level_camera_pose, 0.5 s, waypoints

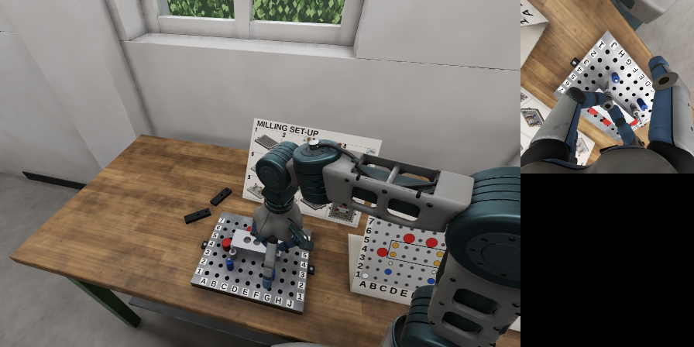R 38 539 316, 0 100 0, -97 0 24, 13, tips 0 -16 157, 97 0 156, 0 16 157, -98 0 155. Base. Head 14 43. Camera 1553, 0 68 73, 100 0 0
R510635329500600500403500524013t500500500i500500500m500500500r500500500 B500500500 E500500

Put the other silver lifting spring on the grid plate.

R510638329500600500403500524000t500510496m500484492 E499500
